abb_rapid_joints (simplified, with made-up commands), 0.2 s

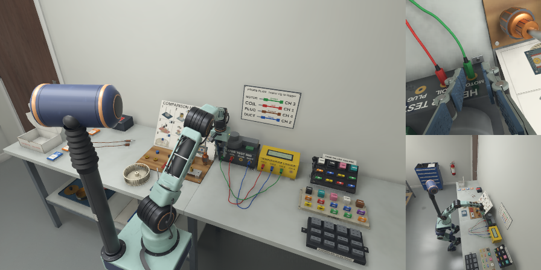R joints 21 35 25 84 -18 52 9, 638 -43 84, 21 0 -98, 2 100 0, 29. Torso joints 283. Base. Camera -459 -379 909, 79 32 -53, 38 -92 0
MoveAbsJ [21.4,35.4,25.2,84.3,-17.7,52.0,8.6], v10, fine, tool0;
g_MoveTo 29.0;
Set_torso [282.7];
Set_base [0.0,0.0,0.0];

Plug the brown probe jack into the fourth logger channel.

MoveAbsJ [14.6,34.6,23.1,81.5,-17.5,57.1,18.4], v300, fine, tool0;
Set_base [0.1,0.0,0.0];
